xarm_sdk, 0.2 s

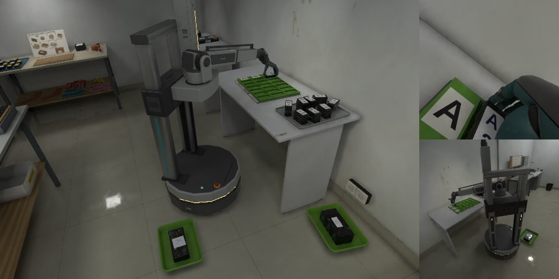R 393 733 765, 0 0 -100, 81 59 0, 87, tips 15 -4 122, 22 98 121, 4 98 123, -13 98 120, -28 93 103. Base. Camera 701 -1399 1587, -33 75 -57, 93 35 -8
arm.set_servo_cartesian([392.7, 732.7, 765.0, -180.0, -0.2, 126.0])
arm.set_gripper_position(791)
arm.move_thumb(15.3, -3.6, 122.2)
arm.move_index(21.5, 98.4, 120.7)
arm.move_middle(4.0, 97.6, 123.0)
arm.move_ring(-12.8, 97.6, 119.7)
arm.move_little(-28.2, 92.9, 102.8)
base.move(0.0, 0.0, 0.0)

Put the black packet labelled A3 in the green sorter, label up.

arm.set_servo_cartesian([392.5, 732.8, 759.9, -180.0, -0.2, 126.0])
arm.set_gripper_position(657)
arm.move_thumb(15.6, 9.5, 123.2)
arm.move_index(21.3, 92.1, 122.5)
arm.move_middle(4.6, 94.6, 123.7)
arm.move_ring(-12.7, 96.3, 119.8)
arm.move_little(-28.2, 93.0, 102.9)
